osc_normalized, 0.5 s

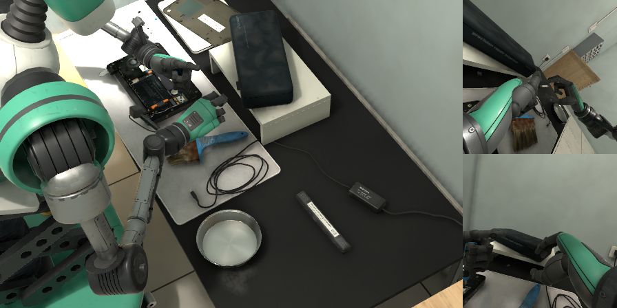R 534 52 145, 56 48 -67, 79 -7 61, 32, tips 15 23 125, 24 70 125, 6 70 125, -10 40 66, -21 39 59. L 488 146 140, -37 -93 -7, -93 37 6, 0, tips 54 -100 78, 22 -44 61, 5 -44 63, -11 -40 61, -29 -46 63. Camera 126 -988 1412, 24 56 -79, 88 -47 -6

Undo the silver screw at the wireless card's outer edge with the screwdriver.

[0.000, 0.000, 0.000, 0.000, 0.000, 0.000, 0.34, 0.000, 0.000, 0.000, 0.000, 0.000, 0.000, 0.000, 0.000, 0.000, 0.000, 0.000, 0.000, 0.000, 0.000, 0.000, -0.019, -0.005, -0.038, -0.009, -0.030, 0.000, 1.00, 0.000, 0.000, 0.000, 0.000, 0.000, 0.000, 0.000, 0.000, 0.000, 0.000, 0.000, 0.000, 0.000, 0.000, 0.000]
